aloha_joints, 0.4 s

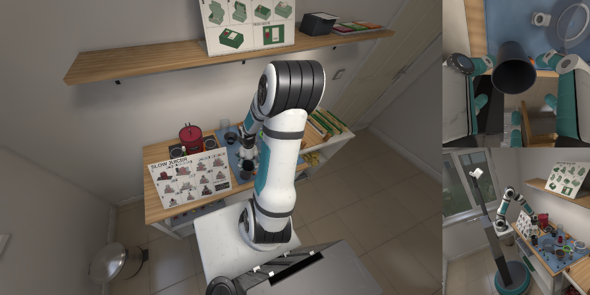R joints 19 22 131 -16 34 133, 398 -154 167, -13 -12 -98, -73 -66 17, 103, tips 0 -60 147, 57 -19 146, 35 48 146, -35 48 146, -57 -19 146. Torso joints 833. Base. Head -20 52. Camera 12 161 912, 58 -21 -79, -34 -94 0
[0.328, 0.375, 2.278, -0.275, 0.591, 2.317, 0.65, 0.000, -0.060, 0.147, 0.057, -0.019, 0.146, 0.035, 0.048, 0.146, -0.035, 0.048, 0.146, -0.057, -0.019, 0.146, 0.833, 0.000, 0.000, 0.000, -0.349, 0.907]

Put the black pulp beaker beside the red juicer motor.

[0.327, 0.483, 2.264, -0.319, 0.502, 2.369, 0.66, 0.000, -0.060, 0.147, 0.056, -0.019, 0.146, 0.035, 0.048, 0.146, -0.035, 0.048, 0.146, -0.057, -0.019, 0.146, 0.833, 0.000, 0.000, 0.000, -0.348, 0.907]
